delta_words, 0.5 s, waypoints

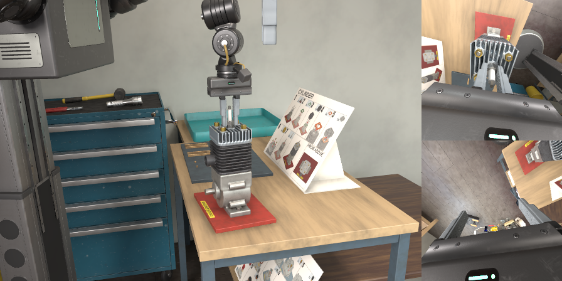R 98 21 678, 0 100 0, 12 0 99, 110. L 43 252 1018, 0 100 0, -98 0 -20, 20. Base. Camera 518, -1 29 96, 100 4 0

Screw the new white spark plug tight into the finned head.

R away 1 L right 1 away 1 cw 29 close 4 B500500500
